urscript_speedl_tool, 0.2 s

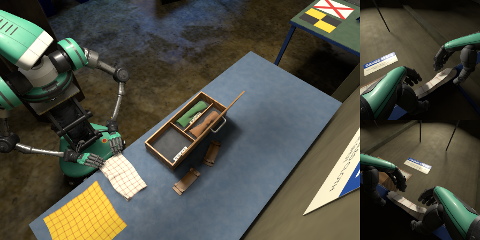R -426 1252 554, 87 40 -29, 38 -92 -13, 55, tips 15 12 124, 21 81 126, 4 82 125, -13 82 121, -27 84 110. L -359 1253 622, 31 41 -86, -14 91 38, 55, tips 15 -12 124, 21 -81 125, 4 -82 125, -13 -82 121, -27 -84 109. Base. Camera 2069, 2 82 57, 100 -2 0

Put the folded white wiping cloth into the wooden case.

speedl(in_tool([-0.007, 0.005, 0.015, 0.00, 0.00, 0.00]), a=5) # right
rq_move(109) # right
set_thumb([0.000, 0.000, 0.000]) # right
set_index([0.000, 0.000, 0.000]) # right
set_middle([0.000, 0.000, 0.000]) # right
set_ring([0.000, 0.000, 0.000]) # right
set_little([0.000, 0.000, 0.000]) # right
speedl(in_tool([-0.007, -0.006, 0.019, 0.00, 0.00, 0.00]), a=5) # left
rq_move(109) # left
set_thumb([0.000, 0.000, 0.000]) # left
set_index([0.000, 0.000, 0.000]) # left
set_middle([0.000, 0.000, 0.000]) # left
set_ring([0.000, 0.000, 0.000]) # left
set_little([0.000, 0.000, 0.000]) # left
set_base([0.000, 0.000, 0.00])
